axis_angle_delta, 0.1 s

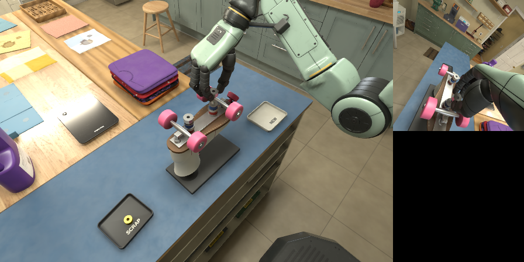R 605 132 291, 0 0 -100, 20 98 0, 17, tips 19 37 149, 31 72 150, 8 72 150, -13 51 68. Camera 269 484 704, 49 -42 -76, -68 -74 -3

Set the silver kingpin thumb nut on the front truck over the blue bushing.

position: 0.0 -0.1 -0.4; rotation: 0.00 0.01 1.00 0.5; gripper: 0.2; thumb: 0.1 1.3 -0.3; index: -0.1 -0.7 -0.2; middle: 0.0 -0.6 -0.3; ring: 0.0 0.0 0.0
